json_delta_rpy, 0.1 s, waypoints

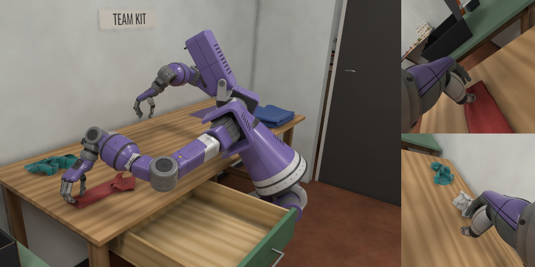R 513 -61 984, 1 0 -100, 99 12 0, 31, tips 15 24 124, 21 70 125, 4 70 125, -12 70 122. L 582 466 835, 0 0 -100, -43 -91 0, 36, tips 15 -21 124, 21 -72 126, 4 -72 125, -13 -72 121. Base. Camera -69 1446 1491, 19 -92 -35, -98 -21 3

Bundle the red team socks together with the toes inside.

{"right": {"position": {"x": -0.1, "y": 1.2, "z": -0.4}, "rotation": {"roll": 0.1, "pitch": 0.3, "yaw": 0.0}, "thumb": {"thumb_x": -0.2, "thumb_y": 0.0, "thumb_z": 0.0}, "middle": {"middle_x": 0.0, "middle_y": -0.2, "middle_z": -0.1}, "ring": {"ring_x": 0.0, "ring_y": 0.2, "ring_z": 0.0}}, "left": {"position": {"x": 0.1, "y": -0.2, "z": -14.5}, "rotation": {"roll": 0.0, "pitch": -0.1, "yaw": 0.0}, "thumb": {"thumb_x": 0.2, "thumb_y": 0.3, "thumb_z": 0.1}, "index": {"index_x": 0.0, "index_y": -0.1, "index_z": -0.4}, "middle": {"middle_x": 0.0, "middle_y": -0.8, "middle_z": 0.1}, "ring": {"ring_x": 0.0, "ring_y": 0.1, "ring_z": 0.0}}, "base": {"forward": 0.2, "left": 0.2, "turn_left": 0.0}}
